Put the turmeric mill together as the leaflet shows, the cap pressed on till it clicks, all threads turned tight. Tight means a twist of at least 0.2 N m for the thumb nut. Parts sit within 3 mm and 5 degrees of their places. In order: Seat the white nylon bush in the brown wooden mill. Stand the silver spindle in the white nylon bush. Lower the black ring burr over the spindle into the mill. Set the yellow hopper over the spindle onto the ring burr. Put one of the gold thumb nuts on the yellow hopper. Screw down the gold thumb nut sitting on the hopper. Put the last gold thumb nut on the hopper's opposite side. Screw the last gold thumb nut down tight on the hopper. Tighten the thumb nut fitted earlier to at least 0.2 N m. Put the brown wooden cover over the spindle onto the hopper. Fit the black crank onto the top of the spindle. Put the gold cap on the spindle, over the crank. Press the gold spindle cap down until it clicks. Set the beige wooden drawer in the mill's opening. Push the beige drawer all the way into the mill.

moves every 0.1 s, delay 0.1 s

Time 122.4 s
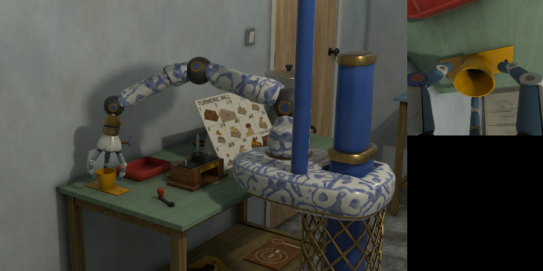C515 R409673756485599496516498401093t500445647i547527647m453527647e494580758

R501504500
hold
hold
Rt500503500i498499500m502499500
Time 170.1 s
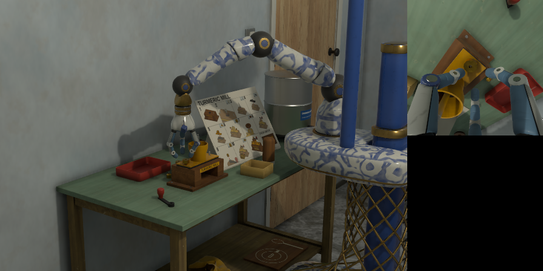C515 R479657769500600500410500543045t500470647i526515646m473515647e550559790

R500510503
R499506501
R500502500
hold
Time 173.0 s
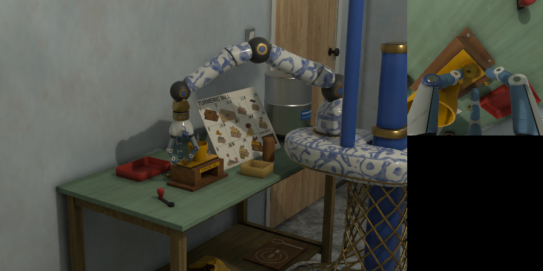C515 R479661768502600502405501532044t500472646i526515646m473515647e547565788

R501496480t500507497
R499494482
R498492496t500506498
R498489503t500498501
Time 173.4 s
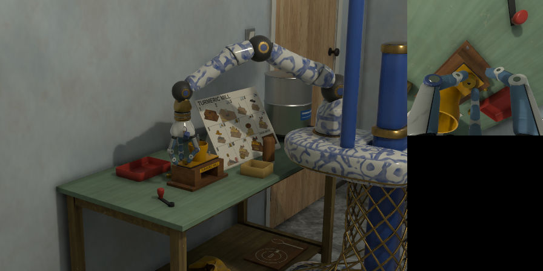C515 R479659761500600501406500534040t500478644i526515646m473515647e548563786

R498490505t500493502
R498494506t500492502
R500497513t500494502
R502500518
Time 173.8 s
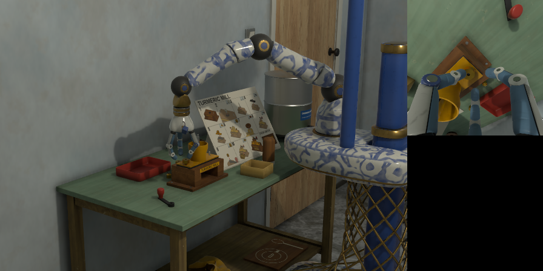C515 R478656764500600500406500535044t500471646i526515646m473515647e549561788

R502505516
R501509510
R500510505
R499509502
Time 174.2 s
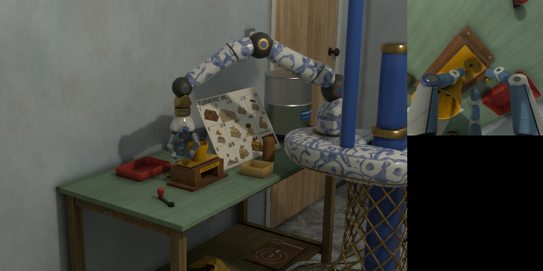C515 R479658770500600500406500535045t500469647i526515646m473515647e549560791

R499506501
hold
hold
hold
hold
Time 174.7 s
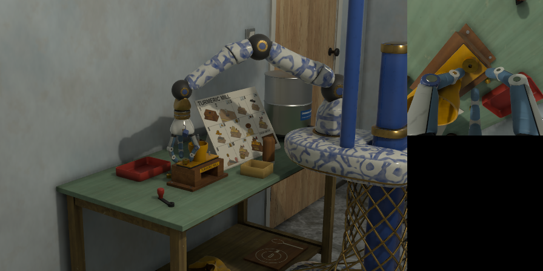C515 R479661770500600500406500535045t500469647i526515646m473515647e548562791

R499500498
R497500497
R495500495
R494500493
R494499491
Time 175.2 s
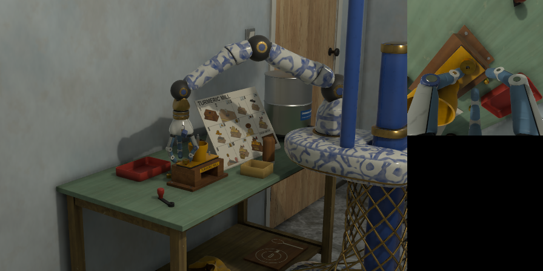C515 R477661769500600501406500535046t500468647i526515646m473515647e547563790

R493500489
R492500487t500504499
R493500486t500507498
R493500486t500509498
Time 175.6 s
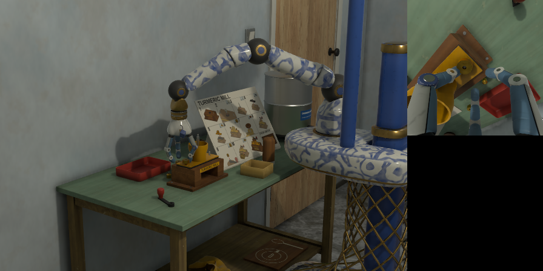C515 R476661769501600502406501534050t500463648i526515646m473515647e546566789

Rt500511497
Rt500513497
Rt500514497
Rt500516496
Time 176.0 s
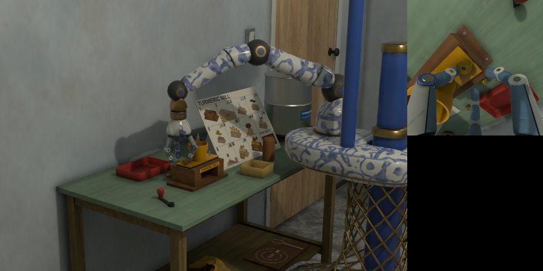C515 R476661769502600502405501532051t500462648i526515646m473515647e546567789

R495499485t500517496
R497499483t500518496
R497499481t500518495
R497499481t500517495
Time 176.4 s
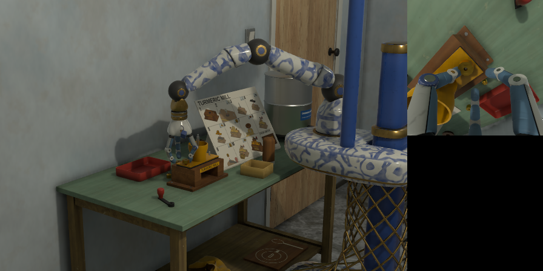C515 R477661768502600502405501532048t500466648i526515646m473515647e546566789

R497499481t500517495
R498499480t500517495
R499499481
R499499482t500516494
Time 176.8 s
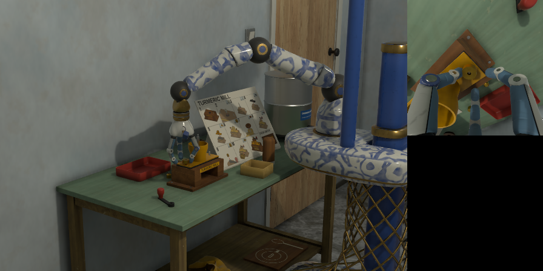C515 R479661766502600502405501532046t500468647i526515646m473515647e547565788

R500498491
R503495499t500509496
R501491502t500504498
R498488503t500502499
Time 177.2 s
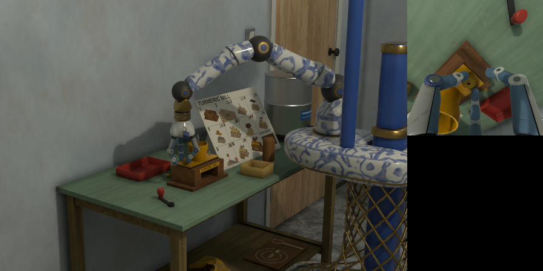C515 R479659761500600500406500535039t500479643i526515646m473515647e548563786

R497490505t500498501
R498494508t500493503
R500497513t500490504e500497511
R502500518t500491503
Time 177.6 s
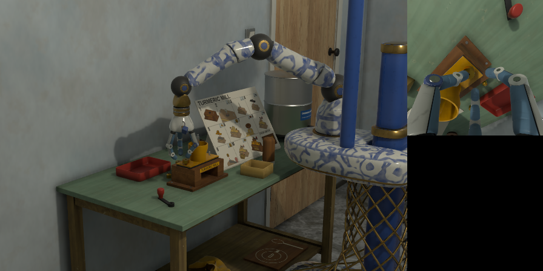C515 R478656764500600500406500535041t500476645i526515646m473515647e549561788

R502505516t500495501
R501509510
R500510505
R499510502
